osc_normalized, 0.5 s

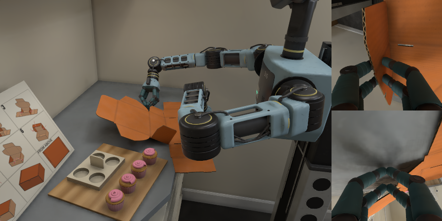R 574 -283 889, 2 71 -70, -97 18 16, 0, tips 19 -7 130, 19 6 130, -19 6 130, -19 -7 130. L 297 -56 921, -22 -45 -87, 95 10 -29, 0, tips 18 -3 128, 19 -15 129, -19 -15 129, -19 -3 128. Base. Camera 333 898 1463, 11 -89 -45, -99 -14 3

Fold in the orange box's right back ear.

[-0.090, 0.077, -0.008, 0.094, 0.398, -0.192, 0.99, 0.000, 0.000, 0.000, 0.000, 0.000, 0.000, 0.000, 0.000, 0.000, 0.000, 0.000, 0.000, 0.000, 0.000, 0.000, 0.000, 0.000, 0.000, 1.00, 0.000, 0.000, 0.000, 0.000, 0.000, 0.000, 0.000, 0.000, 0.000, 0.000, 0.000, 0.000, 0.000, 0.000, 0.000]
